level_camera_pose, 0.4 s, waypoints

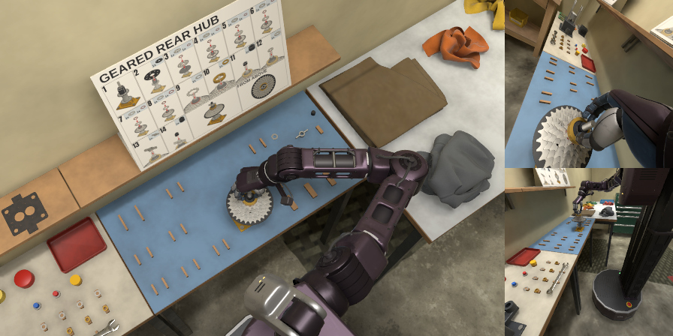R -16 1306 493, 0 100 0, -100 0 0, 23, tips 12 21 105, 20 57 105, 6 57 105, -8 34 55, -18 33 50. Base. Camera 2256, -1 92 40, 100 1 0
R496826373500600500400500500023t500500500i500500500m500500500r500500500l500500500 B500500500

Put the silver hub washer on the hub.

R496816373t500500501r500500501
